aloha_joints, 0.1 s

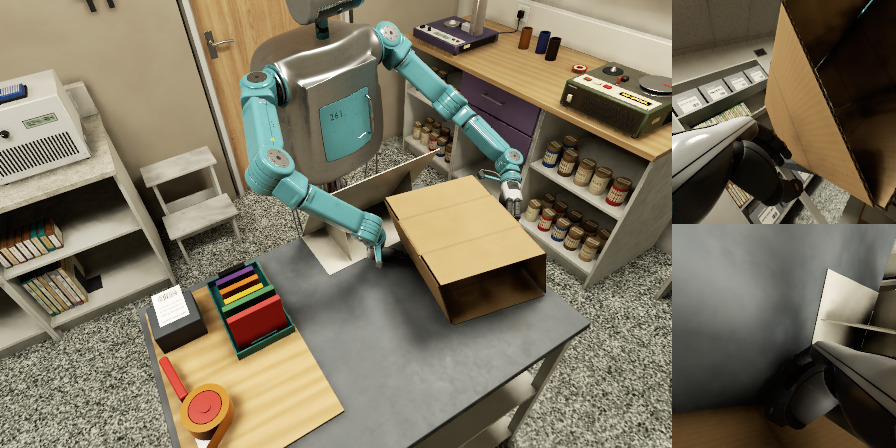R joints 86 34 -123 80 128 -42 166, 477 -135 42, 39 71 -59, -73 -15 -66, 31, tips 15 24 124, 22 70 125, 4 70 126. L joints 47 26 -49 35 143 -44 -101, 616 204 42, 35 -49 -80, -60 54 -59, 31, tips 15 -24 124, 21 -70 125, 4 -70 125. Torso joints 413. Base. Camera 1026 -753 972, -58 43 -69, 65 76 -7
[0.820, 0.450, -0.848, 0.614, 2.504, -0.766, -1.766, 0.33, 0.015, -0.024, 0.124, 0.021, -0.070, 0.125, 0.004, -0.070, 0.125, 1.498, 0.598, -2.143, 1.399, 2.229, -0.740, 2.890, 0.33, 0.015, 0.024, 0.124, 0.022, 0.070, 0.125, 0.004, 0.070, 0.126, 0.413, 0.000, 0.000, 0.000]

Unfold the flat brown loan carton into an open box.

[0.791, 0.462, -0.852, 0.695, 2.491, -0.710, -1.741, 0.33, 0.015, -0.023, 0.124, 0.021, -0.070, 0.125, 0.004, -0.071, 0.125, 1.493, 0.571, -2.136, 1.379, 2.230, -0.742, 2.901, 0.33, 0.015, 0.023, 0.124, 0.022, 0.070, 0.125, 0.004, 0.071, 0.125, 0.413, 0.000, 0.000, 0.000]
